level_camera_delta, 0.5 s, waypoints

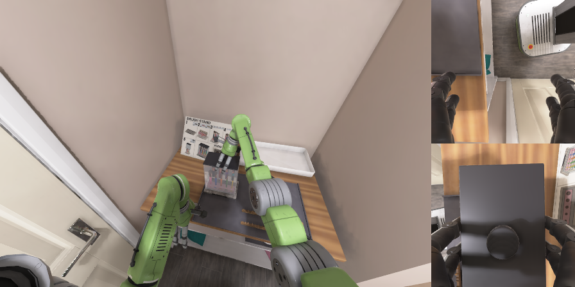R 37 559 540, -29 95 4, 25 4 97, 99, tips 19 -58 147, 18 58 147, -18 58 147, -18 -58 147. L -110 619 252, 5 100 3, -26 4 -96, 126, tips 18 74 147, 18 -74 147, -18 -74 147, -18 74 147. Base. Camera 1605, 0 63 78, 100 0 0

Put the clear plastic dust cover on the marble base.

R503507492504500501485t500518501i500472500m500473500r500528500 L500500499 B500500500
